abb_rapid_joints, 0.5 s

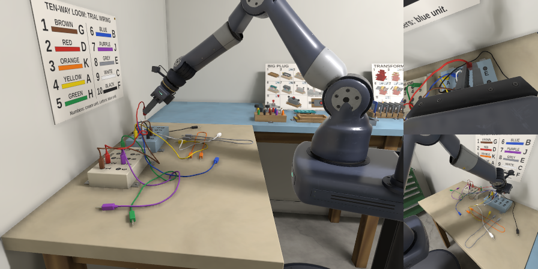R joints 11 49 72 45 23 -60, 732 -62 127, 68 16 -72, 23 -97 0, 11. Torso joints 534. Base. Camera 193 771 349, 33 -89 -32, -94 -35 -1
MoveAbsJ [10.6,49.4,72.0,45.1,23.3,-60.5], vmax, fine, tool0;
g_MoveTo 10.8;
Set_torso [534.5];
Set_base [0.0,0.0,0.0];

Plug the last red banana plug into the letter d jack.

MoveAbsJ [10.5,53.6,70.2,45.9,22.2,-61.2], vmax, fine, tool0;
g_MoveTo 0.0;
Set_base [-0.1,0.0,0.0];
